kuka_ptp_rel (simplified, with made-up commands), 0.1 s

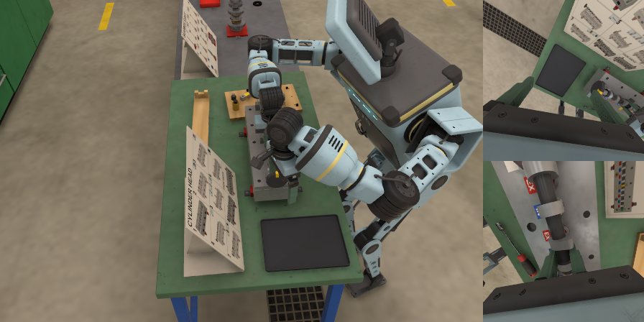R joints 116 36 -87 116 -89 93 6, 434 -130 142, -1 0 -100, 96 -29 0, 22. L joints 129 32 -73 80 -83 115 -130, 551 212 337, 0 0 -100, 0 -100 0, 110. Torso joints 405. Base. Camera 895 898 1229, -22 -66 -72, -93 36 -4

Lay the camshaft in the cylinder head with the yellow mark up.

R: PTP_REL {A1 -0.28, A2 -0.05, A3 -0.22, A4 0.02, A5 -0.36, A6 -0.25, A7 0.05}
R: GRIP(0.2)
